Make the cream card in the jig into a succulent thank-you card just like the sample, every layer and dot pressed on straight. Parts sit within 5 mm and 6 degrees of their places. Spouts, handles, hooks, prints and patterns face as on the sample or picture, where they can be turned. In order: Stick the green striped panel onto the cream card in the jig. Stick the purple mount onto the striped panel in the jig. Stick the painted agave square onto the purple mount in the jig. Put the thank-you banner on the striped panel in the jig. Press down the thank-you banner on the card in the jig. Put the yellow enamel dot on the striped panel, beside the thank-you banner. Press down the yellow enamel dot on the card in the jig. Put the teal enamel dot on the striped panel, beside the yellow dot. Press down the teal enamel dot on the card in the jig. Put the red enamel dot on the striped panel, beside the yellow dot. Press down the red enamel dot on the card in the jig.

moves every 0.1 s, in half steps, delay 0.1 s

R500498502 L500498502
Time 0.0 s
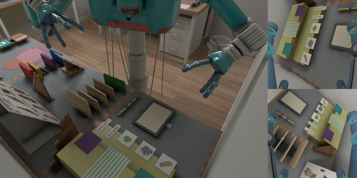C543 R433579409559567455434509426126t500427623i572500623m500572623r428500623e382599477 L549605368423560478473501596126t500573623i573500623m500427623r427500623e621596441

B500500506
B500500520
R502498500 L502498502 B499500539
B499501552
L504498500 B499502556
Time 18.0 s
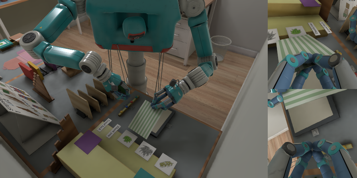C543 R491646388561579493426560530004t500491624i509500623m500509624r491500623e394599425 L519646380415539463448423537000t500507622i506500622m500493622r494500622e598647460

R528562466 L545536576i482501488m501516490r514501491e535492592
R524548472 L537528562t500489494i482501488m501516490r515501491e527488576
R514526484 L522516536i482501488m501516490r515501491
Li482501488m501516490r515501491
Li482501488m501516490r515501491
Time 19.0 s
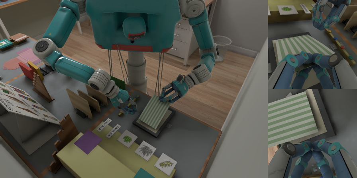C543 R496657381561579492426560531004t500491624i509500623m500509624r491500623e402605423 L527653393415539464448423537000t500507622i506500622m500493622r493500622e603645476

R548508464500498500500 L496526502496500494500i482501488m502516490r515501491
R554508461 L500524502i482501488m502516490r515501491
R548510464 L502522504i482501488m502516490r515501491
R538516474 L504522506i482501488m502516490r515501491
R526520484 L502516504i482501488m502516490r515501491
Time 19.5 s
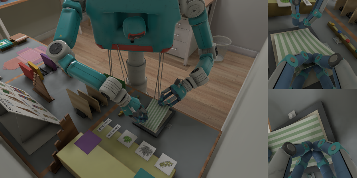C543 R509660372561579493426560530004t500491624i509500623m500509624r491500623e418606420 L526660393417541463446425539000t500507622i506500622m500493622r493500622e602645478

R514522492 L500504502i482501488m502516490r515502491
R506524498 Li482501488m502516490r515502491
R504524502 Li482502488m502516490r515502491
R504520502498498500500 Li482502488m502516490r515502491
R502516504500498500500m500503501 Lt501489493i482502488m502516490r515502491
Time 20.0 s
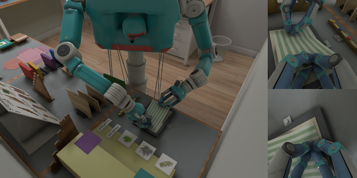C543 R512665370561579492426561530001t500491624i509500623m500505622r490500624e425609420 L526662393417541463446425539001t500507622i506500622m500493622r493500622e602645479

R500514504i500500501m500505502 Lt501487492i480502486m502518488r517502489
Lt501486490i478502484m502520486r519502487
Rm500506503 Lt501489493i482502488m502516490r515502491
Rm500507503 Lt500494497i491501495m501508496r508501496
Ri501500502m500508504 Lt500500501i499500500m500500501r500500501
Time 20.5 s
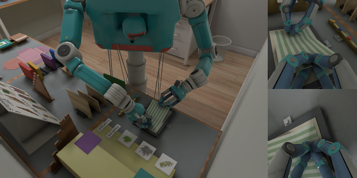C543 R512665370562578492426561529000t500491623i508500622m500505621r490500624e425609420 L526662393417541463446425539000t500507622i506500622m500493622r493500622e602645478

Rm500509504 Lt500502500i501500500m500499500r498500500
Lt500503499i502500499m500498499r497500499
Ri502500502m500510504 Lt500503499i503500499m500497499r496500499
Rm500511504
hold
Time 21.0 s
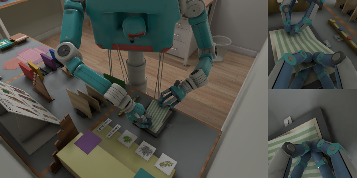C543 R512665370562578492426561529001t500491624i508500623m500506622r490500624e425609420 L526662393417541463446425539007t500511622i509500622m500490622r492500622e602645479

Ri503500502m500512505 Lr497500501
Rm500512505 Lr497500501
Rm500513506 Lr496500501
Rm500514506
Ri504500502
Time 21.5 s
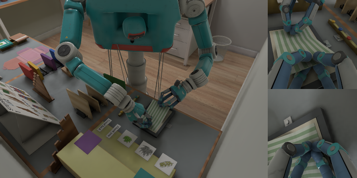C543 R512665370562578493426561529001t500491624i508500623m500506622r490500624e425609420 L526662393417541463446425539009t500511622i511500623m500488623r490500622e602645478

Ri504500501m500515506 Lr496500502
L502498502
Rm500516506 L504498500
Rm500516507 L504498500
Ri503500502m500517507 L504498502r499500500
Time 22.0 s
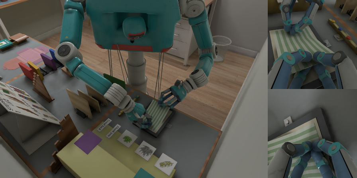C543 R512665370562578493426561529001t500491624i509500623m500506621r490500624e425609420 L527662394417541463446425539010t500511622i511500623m500488623r487500623e603645479

Rm500518507 L504498504r502500499
L504498504m500502499
Rm500519508 L506498504i501500500
L504498502m500501500
Rm500520508 L502498502
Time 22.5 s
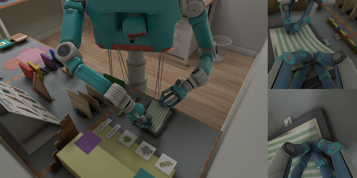C543 R512665370562578492426561529001t500491624i509500623m500506622r490500624e425609420 L528662395417541463446425539009t500511622i511500622m500488623r488500622e603645480

L504498504
Rm500521508 L504498504t500501500i501500500m500499500r499500500
Ri502500502m500522508 L506498504t500501501
L508498506t500501501i501500501r499500501
Rm500523507 L510498508
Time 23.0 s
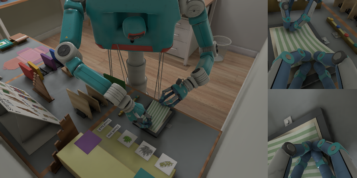C543 R512665370562578492426561529001t500491624i509500624m500506623r490500624e425609420 L529661396417541463446425539011t500512623i512500623m500488623r488500623e604644482

Ri502500501 L514500508
Rm500524507 L516500508
L516494508
Rm500524508 L516486508
Rm500525508 L514486506
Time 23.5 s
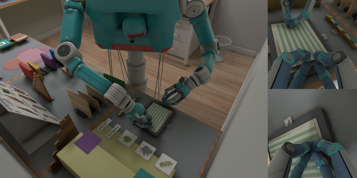C543 R512665370562578492426561529002t500491624i509500624m500506622r490500624e425609420 L533661398417541463446425539011t500512623i513500623m500488623r487500623e606642484

hold
Rm500526508
hold
Rm500527508
Ri501500500
hold
Rm500528508 L500498496
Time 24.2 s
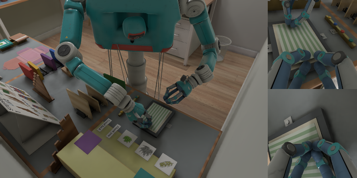C543 R512665370562578492426561529002t500491624i509500623m500506622r490500624e425609420 L534660399417541463446425539011t500512623i513500623m500488623r487500623e608641485

hold
Ri499500500
Rm500529508
hold
Rt500505500i495500500m500512507r505500500 Lt500504500i504500500m500496500r496500500
R500510504t500506500i494500500m500501503r506500500 L502496500t500512500i512500500m500488500r488500500
R500502504502502502500m500498501r507500499 L504494498t500514500i514500500m500486500r486500500
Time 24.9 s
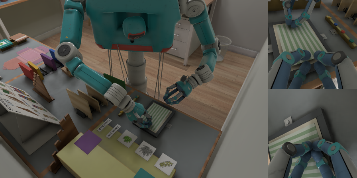C543 R512665370562578492426561529000t500493624i509500624m500506623r490500624e425609420 L534660399417541463446425539015t500514623i514500623m500486623r486500623e608641485

R502492504t500505497i493500497m500496498r507500496 L504494498i511500500r489500500
R506482506t500507496i491500495m500493496r510500495 L502492498
R518480522 L502492500
R530484540t500507497i490500495m500492497 L504492500
R538492548 L504492500
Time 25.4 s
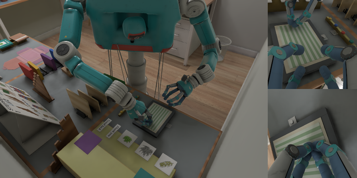C543 R514662372561579493426560530000t500494624i508500625m500506624r492500625e425607420 L535658398417541463446425538040t500527623i526500623m500474623r474500623e608641484

R538498544r510500495 L502492500
R524508528i491500495m500493496r509500495 L502492500
R508516512t500506497i491500496m500494497r509500496 L502492500
R500516502 L502492500
R498508500m500494497 L502492500
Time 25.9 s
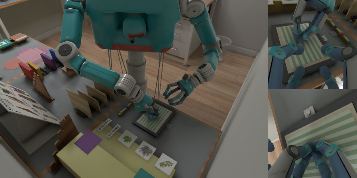C543 R521664381561579493426560530000t500494625i508500625m500505624r492500625e426609420 L535657398417541463446425538040t500527623i527500623m500473623r473500623e609641484

R498504502i492500496r508500496 L504492500
R498506502m500495497 L504492500
R498510502 L502494500
R498514502 L502494500
Ri493500496m500495497 L502492500e496502500
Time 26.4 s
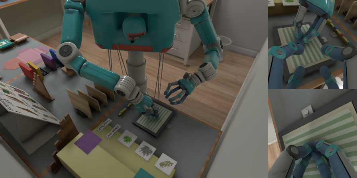C543 R521665381562578492426561530000t500494625i508500625m500505624r492500625e426609421 L536655398417541463446425539040t500527623i527500623m500473623r473500623e610640483

R498512504i493500496m500495497 L502492498
R498506504t500506496r508500495 L502492498
R498502502m500495497 L504492500
R500500502 L504492500
R500496502 L502492500
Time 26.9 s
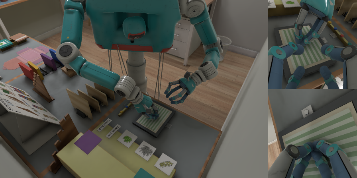C543 R521665381562578493426561530000t500494624i508500624m500506623r492500624e426609420 L537654397417541463446425538040t500527623i527500623m500473623r473500623e610640483

R500484502 L502492500
R498468502 L502492500
R486454508t500505497 L502492500
R468444516i493500496m500495497 L502490498
R442446529 L500484494
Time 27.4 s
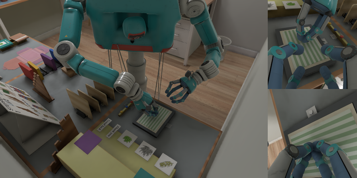C543 R519659382561579493426560530000t500494624i508500624m500506623r492500624e423606419 L537652397417541463446425538040t500527623i527500623m500473623r473500623e611640483

R422452541 L492480488
R412454547 L462482472496502498500
R412454549500500500500 L434488453
R412456549 L419490443496500496500
R416456547 L415490441494500496500e435530419
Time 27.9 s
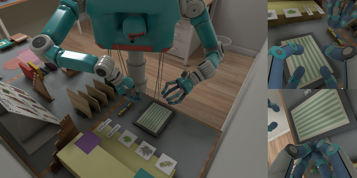C543 R496645394561579492426560530000t500494624i508500624m500506623r492500624e393598424 L528648389417541463446426540040t500527623i527500623m500473623r473500623e605644468

R422458543 L413490441494502496500e429524419
R436466537r507500496 L413490443494502496500
R464480522 L415488441494500498500
L415488441494500498500
Rm500496497 L415490439494502496500
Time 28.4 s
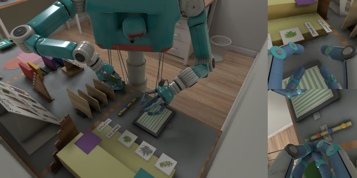C543 R480637403561579492426560530000t500494624i508500624m500506623r492500624e379593432 L503646372418541461444431545040t500527623i527500623m500473623r473500623e586648446

Ri494500496 L413490439494502496500
L413488441e423484437
L415488443496500498500
L424490449494500496500
L436492459
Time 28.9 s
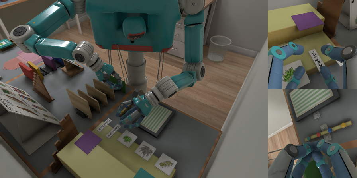C543 R480637403561579493426560530000t500494624i508500623m500506622r492500624e379593432 L479644356418542461443434549040t500527623i527500623m500473623r473500623e566642428

Rt500504497 L464494478496500498500
L490494494498500500500
hold
Ri494500497
L500498502
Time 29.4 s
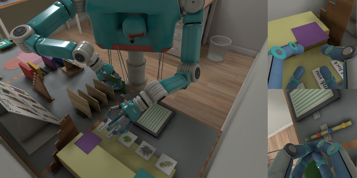C543 R480637402561579493426560530000t500494623i508500623m500506622r492500624e379593431 L473643351419542460442436550040t500527623i527500623m500473623r473500623e562640425

hold
L500498504
hold
Rr506500497
L500496502
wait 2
Rt500503498i495500497m500497498r505500497 L478512492
Rt500500499i499500499m500501499r502500498 L456524482
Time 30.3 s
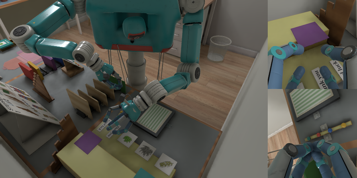C543 R480637402561579493426560530000t500494623i508500623m500506622r492500624e379593431 L473643351419542460442436550040t500527623i527500623m500473623r473500623e562640425

Rt500496499i503500499m500505500r498500499 L448524477
Rt500495500i504500500m500506501r497500500 L450516480
L460504484
Rt500499501i502500501m500502501 L470496488
Ri500500501r500500499 L484496494
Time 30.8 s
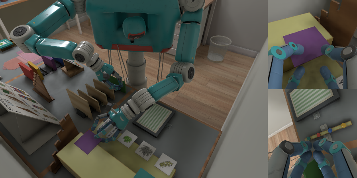C543 R480637402561579493426560530008t500489623i511500623m500511623r489500623e379593431 L460648346419542460442436550040t500527623i527500623m500473623r473500623e552635420

Ri499500500m500499500r501500500
Rt500501500i498500500m500498500
Rr501500500
Rt500501500i498500500
Rm500499500r501500500
Rt500501500m500499500 Lt500495500i494500500m500504500r505500500
Rr501500500
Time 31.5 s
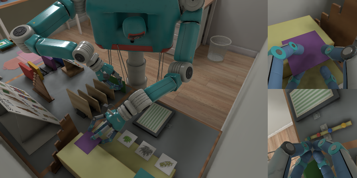C543 R480637402561579493426560530006t500491623i510500624m500510623r490500623e379593431 L458648345419542460442436550040t500527623i527500623m500473623r473500623e551634419

Rt500501500i499500500m500499500 L500498500t500495500m500504500r505500500
Lt500495500i494500500m500505500r506500500
Lt500495500i494500500r505500500
Ri499500499 Lt500495500i494500500m500505500r506500500
Lt500495500i494500500m500505500r506500500
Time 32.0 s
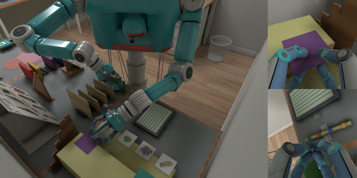C543 R480637402561579493426560530004t500491623i509500624m500509623r491500623e379593431 L458648345419542460442436550024t500518623i517500624m500480623r482500623e551634419

Lt500495500i494500500m500505500r506500500
Lt500495500i494500500m500505500r506500500
Lt500495500i494500499m500505500r506500499
Lt500495500i493500499m500505500r506500499
Lt500495500i494500500m500505500r506500500
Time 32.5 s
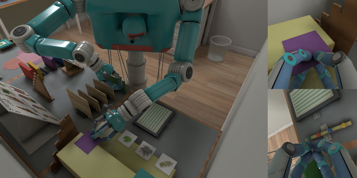C543 R480637402561579493426560530004t500491623i509500623m500509623r491500623e379593431 L458648345419542460442436550012t500511623i510500623m500486623r489500623e551634419

Lt500495500i495500500m500505500r505500500
Lt500500499i500500499m500506500r506500500
Lt500497499i496500498m500503499r504500498
Lt500490494i486500492m500511493r513500492
Lt500484490i477500485m500519486r521500485
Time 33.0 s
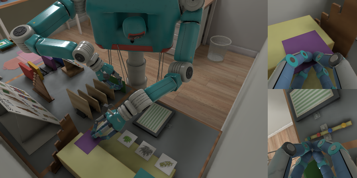C543 R480637402561579493426560530004t500491623i509500623m500509623r491500623e379593431 L458648345419542460442436550005t500509624i508500624m500490624r492500624e551634419

Lt500486491i479500486m500517488r519500487
Lt500487492m500516490
Lt500486491i478500485m500518488r519500487
Lt500484490i475500483m500520487r522500485
Lt500482488i473500480m500522484r524500482
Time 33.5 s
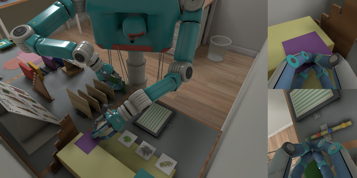C543 R480637402561579493426560530004t500491623i509500623m500509623r491500623e379593431 L458648345419542460442436550002t500507623i507500623m500492622r493500623e551634419

hold
L502498502t500483489r523500483
L502494502m501522485
L502490502
L502488502e496500502
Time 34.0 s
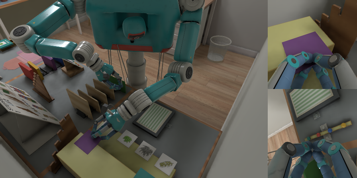C543 R480637402561579493426560530004t500491623i509500623m500509623r491500623e379593431 L458648345419542460442436550002t500507623i506500623m500492622r494500623e550634419

L502486502e496500502
L502482502498502500500
L502478502i475501481m501522484r523501483
L502472502
L502462502500498502500
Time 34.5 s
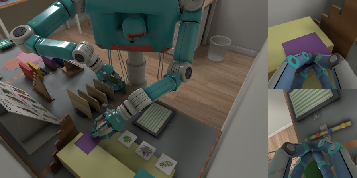C543 R480637402561579493426560530004t500491623i509500623m500509623r491500623e379593431 L458647345419544461442436550002t500507623i505500623m500491622r494500622e550634419

L504448504506498504500
L506438504512496506500t500482488m500524483r524500482
L508428506520494510500
L518420518524494510500
L534464540532494496500
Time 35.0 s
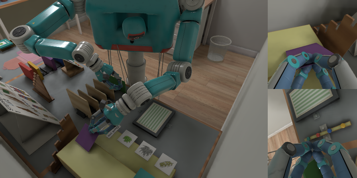C543 R480637403561579493426560530004t500491623i509500623m500509623r491500623e379593431 L459637346419547465442427537001t500507623i505500623m500492622r494500623e549631417

L544486546528496492500t500488492i481500487m500516490r517500488e522520514
L565500557518498492500t500487492i480500487m500517489r518500488e540536530
L581512561510500494500e556542541
L587524555e566542547
R506504492 L586534547t500485490i478500484m500519487r521500485e569540553
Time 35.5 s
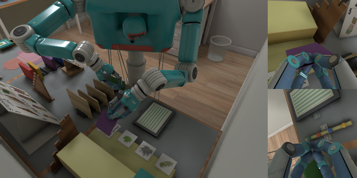C543 R480637403561579493426560530004t500491623i509500623m500509623r491500623e379593432 L476637360423557473437425522002t500507623i505500623m500492622r494500623e558638422

R520518476 L588536545t500483489i475500482m500521485r523500483e569536559
R536530462 L590534545t500485490i478500484m500519487r521500485e567528561
R546538452 L590534545t500488492i481500487m500515490r517500488e569524563
R549542446 L588534543e567518565
R549544444 L590534543e567512569
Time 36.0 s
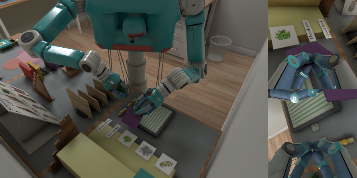C543 R490646391561579493426560530004t500491623i509500623m500509623r491500623e392599425 L503649373423557473437425521002t500507623i505500623m500492622r494500622e581648443

R544538450 L582530543e561504565
R538532460 L572528539e551500558
R526522472 L552520527e536498542
R512508488 L524508512e514498518
R502500498
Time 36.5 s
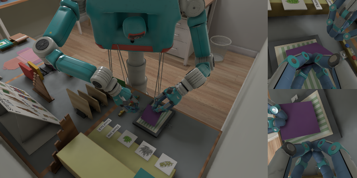C543 R499654382561579493426560530004t500491623i509500623m500509623r491500623e403603422 L519655381422557473437425521002t500507623i505500623m500492622r494500622e592648455

hold
hold
R520506486 L496500496496504494500
R538514470 L494506494492508488500
R548516464 L496510494492508490500
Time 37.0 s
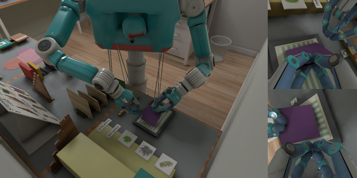C543 R501655379561579493426560530004t500491623i509500623m500509623r491500623e406603421 L518656380424559473436427524002t500507623i505500623m500492622r494500622e592648455

R546518466 L498514498492506492500
R534520476 L500516504
R522522486500498500500 L504516508
R512524494 L506518508
R508524498 L506518508
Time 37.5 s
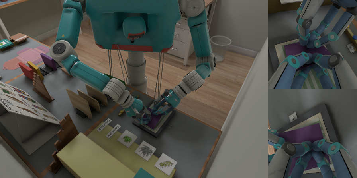C543 R511662372561579494426560530004t500491623i509500623m500509623r491500623e421606419 L518661380426561473433432530002t500507623i505500623m500492622r494500622e593648455

R504522500 Li480501487m500515491r517501489
R502520502
R502516502 Li480501487r518501489
R500514504 Lt500486491i478501484m500517489r520501486
Ri500500501m500505503 Lt500484490i476501482m500520487r522501484
